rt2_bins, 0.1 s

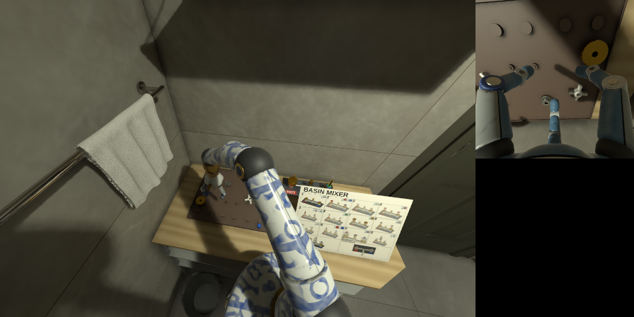R 486 366 93, -1 -1 -100, 55 83 -1, 75, tips 0 -46 147, 39 23 146, -40 23 146. Base. Camera 20 166 833, 70 13 -71, 18 -98 0

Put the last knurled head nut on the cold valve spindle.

0 121 146 123 127 127 139 120 128 128 128 128 128 128 128 128 128 128 128 128
